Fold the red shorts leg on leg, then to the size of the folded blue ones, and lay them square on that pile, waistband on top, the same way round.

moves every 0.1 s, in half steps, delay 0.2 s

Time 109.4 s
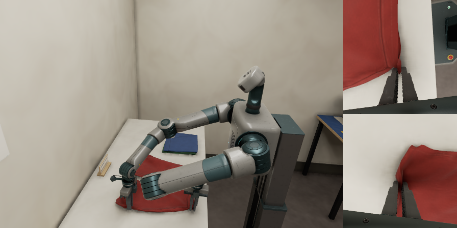C525 R447764495500600500525500597010e499664555 L536763492493600501599507488009e486667435

R503444506500500502500
R503442508500500504500
R503442510501500506500
R503440512503500508500e492452525
R503442514503500508500
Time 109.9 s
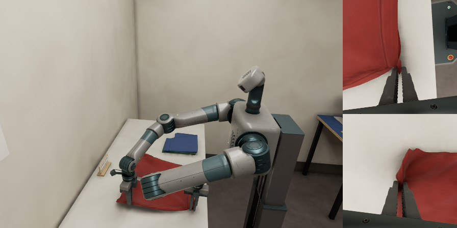C525 R447753496498600500525500597010e497656560 L536763492493600501599507488009e486667435

R503444516503500510500
R503450516503500508500
R506456518503500508500
R503462516501500506500
R505470512
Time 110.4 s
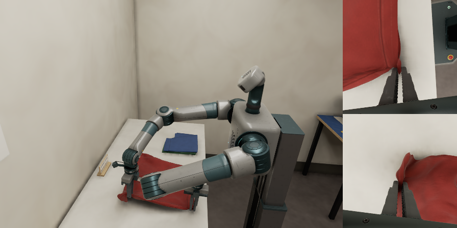C525 R447743499493600502525500597010e496648565 L536763492493600501599507488009e486667435

R503480508500500504500
R502488504
hold
hold
hold
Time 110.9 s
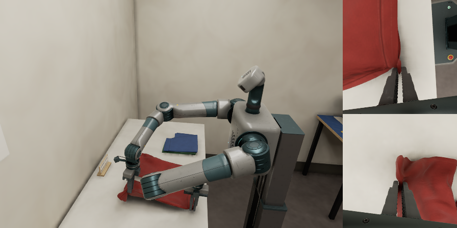C525 R447738501490599503525500597010e496644569 L536763492493600501599507488009e486667435

hold
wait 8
R502502502502500500500
R502508504
R503514508504500500500
R503520510506502499500
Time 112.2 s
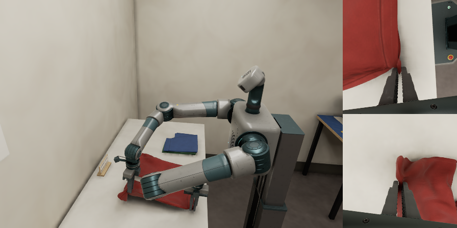C525 R447738501490599503525500597010e496644568 L536763492493600501599507488009e486667435

R503524514506502497500
R505526516508502497500
R506528518508500497500
R508530519508500499500
R508532521508500499500
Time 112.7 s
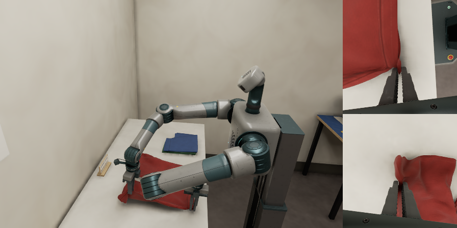C525 R448743503491599507526495596010e496647566 L536763492493600501599507488009e486667435

R510534525508502499500
R511534527508502499500
R511532529
R511532529506500499500
R513532531506500497500
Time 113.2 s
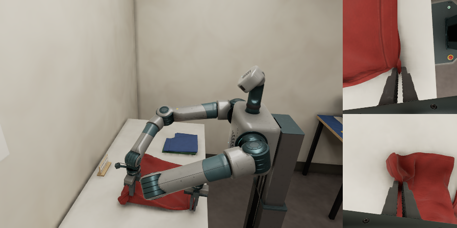C525 R449750507492599513527490596010e496650566 L536763492493600501599507488009e486667435

R513530529506500497500
R513528529506500497500
R511526527506500499500
R511524527
R510520525504502500500
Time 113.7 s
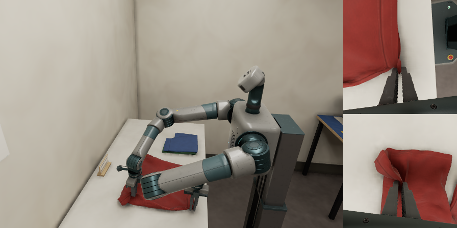C525 R451756513494598516526486595009e497654567 L536763492493600501599507488009e486667435

R510516521
R510514517
R507512513502500500500
R505506510
hold
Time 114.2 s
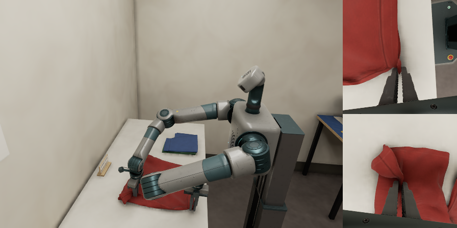C525 R452761518494598519527484595009e497656569 L536763492493600501599507488009e486667435

hold
hold
hold
R502498500500500500515
hold
hold
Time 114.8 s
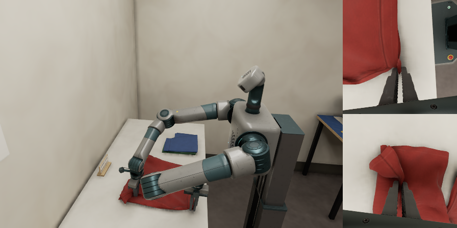C525 R453761519494598519527483595020e497656569 L536763492493600501599507488009e486667435

hold
R504496502500500500504
R504492504
R502486504498500500503
R500478502496500500500
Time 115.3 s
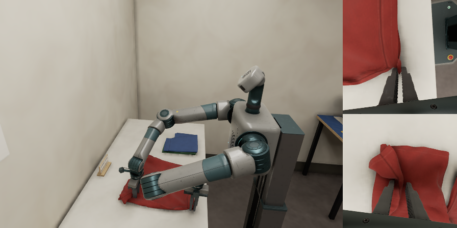C525 R453761518494598519527483595028e497656569 L536763492493600501599507488009e486667435

R498468498492502501507
R496456496486504501500
R493448495484506502505
R487442493482512502500
R483442490484518502505
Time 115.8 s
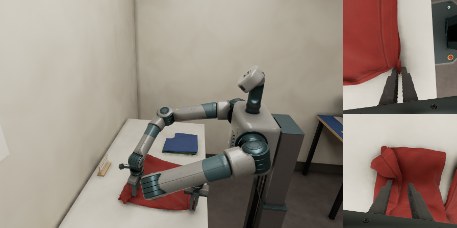C525 R452755518494599513528489595043e497652575 L536763492493600501599507488009e486667435

R478446484486522501500
R476452480488522501500
R476460480490520503500
R482472484494516503500
R489482489
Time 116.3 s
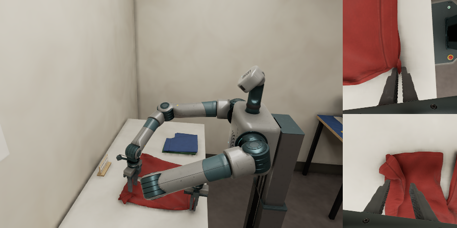C525 R447745515494600505541498591048e497647578 L536763492493600501599507488009e486667435

R497492494498504500503
hold
hold
hold
hold
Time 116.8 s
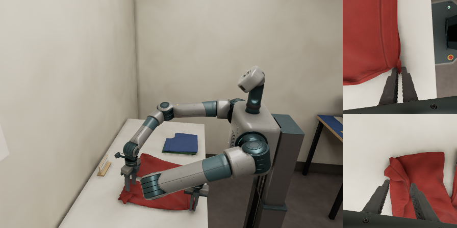C525 R446743514494600503545500589051e497647577 L536763492493600501599507488009e486667435

hold
R505496514
R510494525
R514490541498500500500
R519490550
R522488560
R526488568496498500500
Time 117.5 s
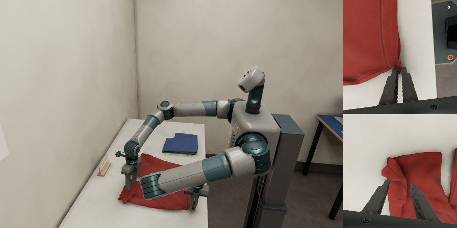C525 R447742517494600503545500589051e497646581 L536763492493600501599507488009e486667435

R529488576e522484580
R532488583496498500500e526482586
R534490587496500498500
R539490593496500498500
R541492597494498499500
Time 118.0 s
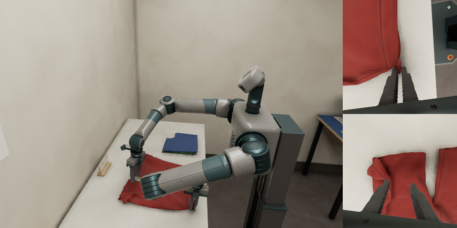C525 R452740532493600500544503590051e502642600 L536763492493600501599507488009e486667435

R544494600
R546496602494498499500
R546496604
R548498604494500501500
R550500604492498501503
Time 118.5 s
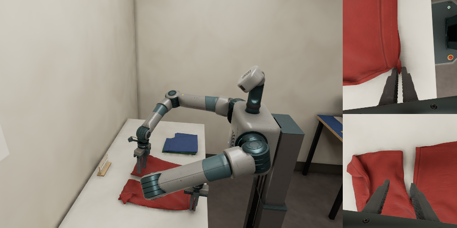C525 R459739550493600497543506590051e510641616 L536763492493600501599507488009e486667435

R552504602490498503500e579500593
R552508602490498503500
R551510598490500503500
R553512595490500501500
R553514591490500501500
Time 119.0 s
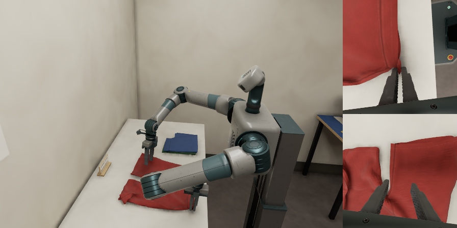C525 R469740571492599491542511590054e526641637 L536763493493600501599507488009e486667435

R550516588490498503500
R550518584490498503500
R548518580490498503500
R545518572492500501500
R542518566492500501500e561502532
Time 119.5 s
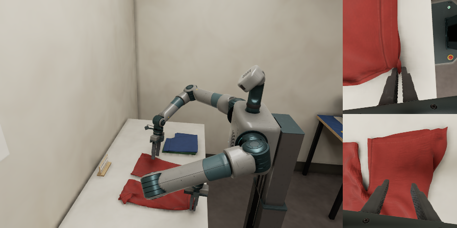C525 R480744592490598483541519589054e548643654 L536763493493600501599507488009e487667434

R540518559494500501500
R535514553494500503503
R530512543
R525510536496500502500
R516506523
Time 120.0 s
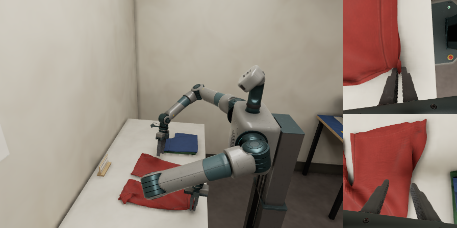C525 R487747604490597478541524588055e559643659 L536763493493600501599507488009e486667434

hold
hold
hold
hold
hold
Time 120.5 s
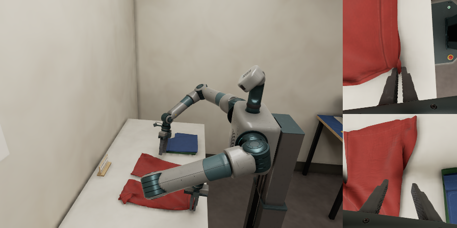C525 R490749609488596476540526588057e564644661 L536763493493600501599507488009e486667434

hold
hold
hold
R501498494
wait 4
R494496503502500498497
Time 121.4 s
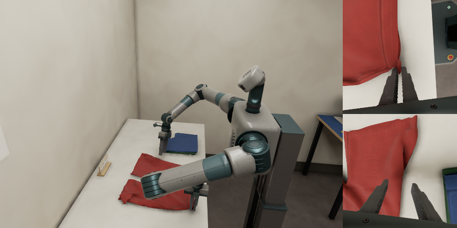C525 R490749608489596476540526588057e564644661 L536763493493600501599507488009e486667434

R487498507504500498500
R477498514508500497500
R472500519510500497500
R466502523510500495500
R464506525512500495496
R462508528514500495500
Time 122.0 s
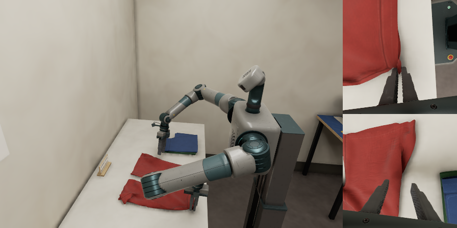C525 R486749611490597480541522589054e559644659 L536763493493600501599507488009e486667434

R464512527516500495500
R466514525516500495500
R470518523516500495496
R476520520516500495500
R482522518515500493500
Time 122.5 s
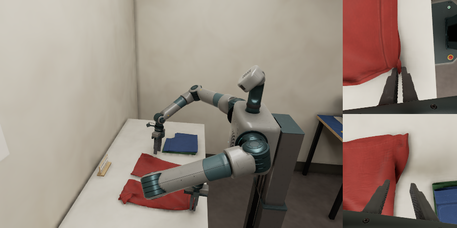C525 R480751616494599488542514590050e552645656 L536763493493600501599507488009e486667434

R487524511515500493500
R493528509514500495500
R498534502510500497500e468514477
R500538500506500499497e474516480
R499532492502500500497
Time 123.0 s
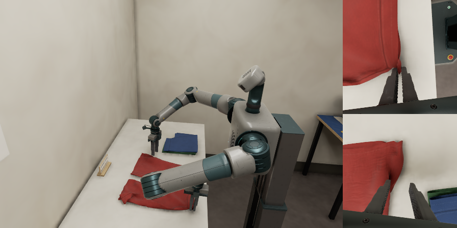C525 R475757620500600499542502591046e543647650 L536763493493600501599507488009e487667434

R495524486
R494516480
R494514480
R497514486
R499518492
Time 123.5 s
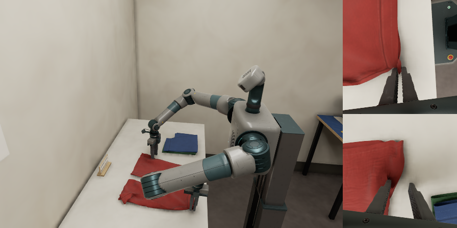C525 R474763619500600500542500591043e540649648 L536763493493600501599507488009e487667434

hold
hold
R502502498502500500495
hold
hold
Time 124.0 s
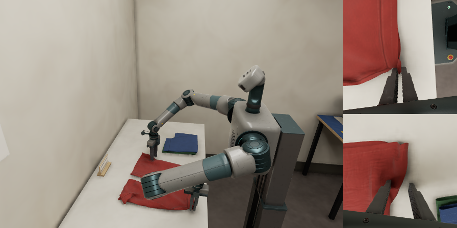C525 R474765617500600500542500591043e539651646 L536763493493600501599507488009e487667434

hold
R504502500500500500494
hold
R504502500500500500494
hold
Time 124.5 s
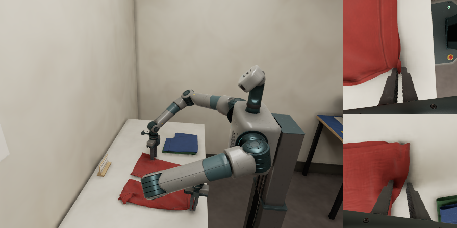C525 R474765617500600500542500591032e539651646 L536763492493600501599507488009e487667434

R504502500502500500494
hold
R502502502502500500492
hold
R502502500502500500493
